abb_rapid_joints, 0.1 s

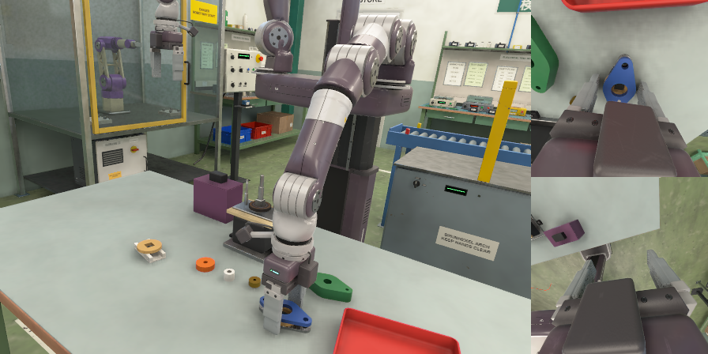R joints 36 4 27 109 -1 40 -36, 325 -383 369, 0 -1 -100, 0 -100 1, 94. L joints 10 92 10 40 0 38 85, 556 272 13, 0 0 -100, 100 9 0, 70. Torso joints 878. Base. Camera 1004 556 438, -75 -59 -31, -63 77 7
T_ROB_R: MoveAbsJ [36.2,4.3,26.8,108.5,-0.6,40.0,-35.7], vmax, fine, tool0;
T_ROB_R: g_MoveTo 94.0;
T_ROB_L: MoveAbsJ [9.6,91.7,10.4,39.8,0.2,37.8,85.4], vmax, fine, tool0;
T_ROB_L: g_MoveTo 69.9;
Set_torso [877.7];
Set_base [0.0,0.0,0.0];

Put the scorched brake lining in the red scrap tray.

T_ROB_L: MoveAbsJ [9.6,91.2,10.7,40.2,0.2,37.6,85.5], vmax, fine, tool0;
Set_base [0.1,0.1,0.0];
